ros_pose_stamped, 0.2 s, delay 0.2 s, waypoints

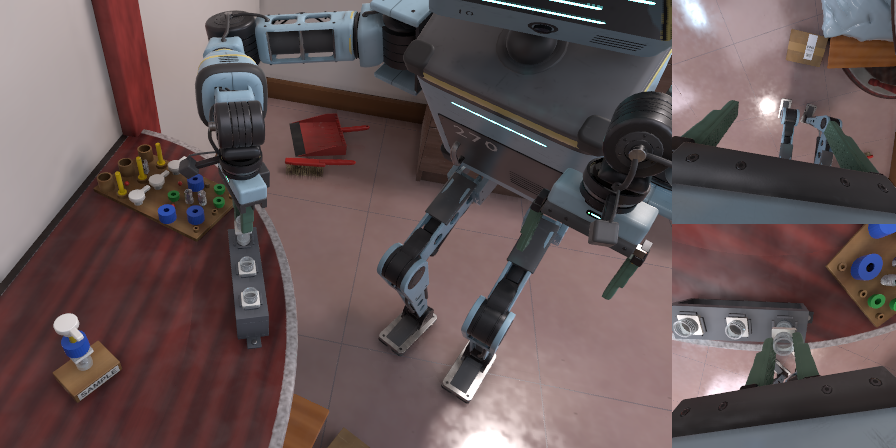R 494 -293 116, 0 -1 -100, -40 -92 1, 23. L 380 206 297, 0 0 -100, 0 -100 0, 110. Base. Camera 961 229 805, -59 -40 -70, -63 77 9
right_pose: {position: {x: 0.4944, y: -0.2925, z: 0.1158}, orientation: {x: 0.979, y: -0.202, z: 0.001, w: 0.004}}
right_gripper: {position: 0.0228}
left_pose: {position: {x: 0.3801, y: 0.2058, z: 0.2970}, orientation: {x: -1.000, y: 0.000, z: 0.000, w: 0.000}}
left_gripper: {position: 0.1100}
base: {forward: 0.0000, left: 0.0000, turn_left: 0.000}

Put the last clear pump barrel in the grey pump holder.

right_pose: {position: {x: 0.4942, y: -0.2924, z: 0.1110}, orientation: {x: 0.979, y: -0.202, z: 0.002, w: 0.004}}
right_gripper: {position: 0.0201}
left_pose: {position: {x: 0.3799, y: 0.2058, z: 0.2972}, orientation: {x: -1.000, y: 0.000, z: 0.000, w: 0.000}}
base: {forward: 0.0000, left: -0.0001, turn_left: 0.000}
